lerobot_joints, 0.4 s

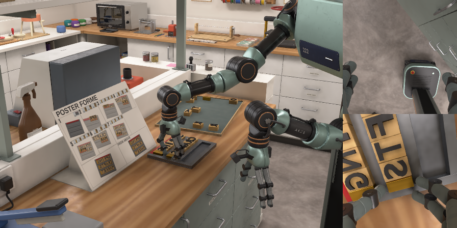R joints 46 -8 36 -5 -85 -115, 623 -156 33, -3 0 -100, -51 86 2, 42, tips 0 -30 146, 12 32 147, -12 26 145. L joints 17 8 97 8 -114 91, 497 282 106, 0 0 -100, 0 -100 0, 126, tips 0 75 145, 12 -74 147, -12 -74 147. Torso joints 846. Base. Camera 1047 1246 760, -27 -89 -36, -96 29 0
{"right_j1.pos": 46.3, "right_j2.pos": -7.8, "right_j3.pos": 36.4, "right_j4.pos": -5.0, "right_j5.pos": -84.6, "right_j6.pos": -114.7, "right_grip.pos": 33, "right_thumb_x.pos": 0.0, "right_thumb_y.pos": -30.3, "right_thumb_z.pos": 145.6, "right_index_x.pos": 11.5, "right_index_y.pos": 32.1, "right_index_z.pos": 147.2, "right_middle_x.pos": -11.5, "right_middle_y.pos": 25.6, "right_middle_z.pos": 145.4, "left_j1.pos": 17.4, "left_j2.pos": 8.1, "left_j3.pos": 96.6, "left_j4.pos": 8.5, "left_j5.pos": -113.9, "left_j6.pos": 91.0, "left_grip.pos": 100, "left_thumb_x.pos": 0.0, "left_thumb_y.pos": 75.1, "left_thumb_z.pos": 145.4, "left_index_x.pos": 11.5, "left_index_y.pos": -74.1, "left_index_z.pos": 146.5, "left_middle_x.pos": -11.5, "left_middle_y.pos": -74.1, "left_middle_z.pos": 146.5, "t1.pos": 846.1, "forward.pos": 0.0, "left.pos": 0.0, "turn_left.pos": 0.0}

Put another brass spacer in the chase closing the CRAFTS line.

{"right_j1.pos": 46.2, "right_j2.pos": -7.8, "right_j3.pos": 37.0, "right_j4.pos": -5.1, "right_j5.pos": -85.1, "right_j6.pos": -114.7, "right_grip.pos": 37, "right_thumb_x.pos": 0.0, "right_thumb_y.pos": -33.5, "right_thumb_z.pos": 145.5, "right_index_x.pos": 11.5, "right_index_y.pos": 31.6, "right_index_z.pos": 147.2, "right_middle_x.pos": -11.5, "right_middle_y.pos": 30.4, "right_middle_z.pos": 146.7, "left_j1.pos": 17.5, "left_j2.pos": 8.1, "left_j3.pos": 96.5, "left_j4.pos": 8.4, "left_j5.pos": -113.9, "left_j6.pos": 91.0, "left_grip.pos": 100, "left_thumb_x.pos": 0.0, "left_thumb_y.pos": 75.2, "left_thumb_z.pos": 145.4, "left_index_x.pos": 11.5, "left_index_y.pos": -74.1, "left_index_z.pos": 146.5, "left_middle_x.pos": -11.5, "left_middle_y.pos": -74.1, "left_middle_z.pos": 146.5, "t1.pos": 846.1, "forward.pos": 0.0, "left.pos": 0.1, "turn_left.pos": 0.0}
